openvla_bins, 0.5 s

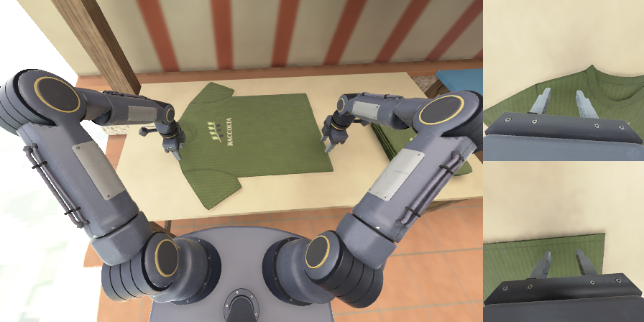R 362 -72 828, 0 51 86, 6 86 -51, 50. L -260 -39 807, 0 52 85, -6 -85 52, 50. Base. Camera 731, 0 -52 -86

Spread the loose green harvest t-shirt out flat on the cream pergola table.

127 139 146 126 129 127 116 128 139 145 129 128 128 116 128 128 128
